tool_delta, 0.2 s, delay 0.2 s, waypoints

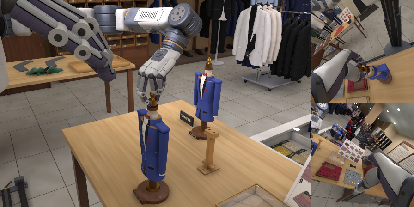R -105 91 238, 32 94 12, 88 -34 33, 96, tips 15 -12 123, 21 106 124, 4 106 125, -13 107 122, -28 104 102. L -8 286 682, 0 100 0, 74 -1 68, 16, tips 17 -32 124, 24 -62 125, 6 -64 125, -10 -43 56, -22 -42 51. Camera 1458, 0 40 92, 100 0 0

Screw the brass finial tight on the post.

R499501501500500500500t500500500 L498499500500500448510t500505500i500495500m500495500r500500500l501501501
